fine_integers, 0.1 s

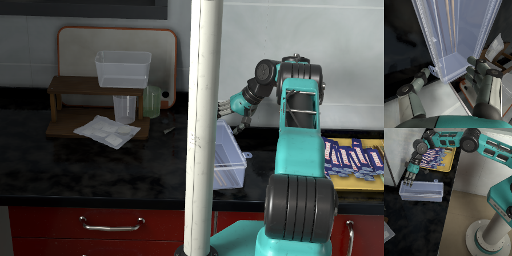R 453 558 86, -20 52 -83, -72 50 49, 67, tips 0 -42 122, 19 41 123, 0 40 123, -19 40 123. Camera -815 -529 924, 64 62 -45, 70 -71 3
45301,55841,8567,-12613,26839,9071,6727,0,-4176,12174,1935,4067,12306,0,4031,12270,-1935,4026,12287

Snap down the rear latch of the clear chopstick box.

45224,55933,7766,-12619,26829,9065,5953,0,-3470,12124,1935,3711,12306,0,3618,12269,-1935,3621,12287
